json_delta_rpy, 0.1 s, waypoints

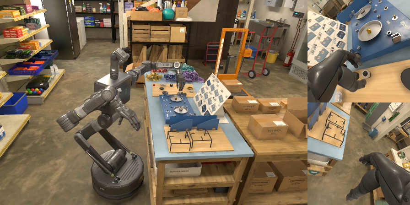R 390 -400 243, 0 0 -100, 99 17 0, 96, tips 15 -12 123, 21 106 124, 4 106 125, -13 107 122, -28 104 102. L 388 541 79, 0 0 -100, -71 70 0, 41, tips 15 -19 124, 24 -74 125, 7 -75 126, -10 -41 67, -22 -39 59. Base. Camera 919 -1264 962, -35 80 -49, 91 42 3

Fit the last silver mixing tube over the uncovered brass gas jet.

{"right": {"position": {"x": 0.7, "y": -0.7, "z": -0.4}}, "left": {"position": {"x": -0.5, "y": 0.3, "z": -3.7}, "rotation": {"roll": 0.2, "pitch": 0.0, "yaw": -0.1}, "thumb": {"thumb_x": 0.1, "thumb_y": 0.3, "thumb_z": 0.8}, "index": {"index_x": -0.8, "index_y": -0.3, "index_z": 0.7}, "middle": {"middle_x": 0.0, "middle_y": -0.1, "middle_z": 0.0}, "ring": {"ring_x": 0.0, "ring_y": -0.1, "ring_z": 0.0}, "little": {"little_x": 0.7, "little_y": 0.4, "little_z": -0.1}}, "base": {"forward": -0.7, "left": 0.7, "turn_left": 0.1}}
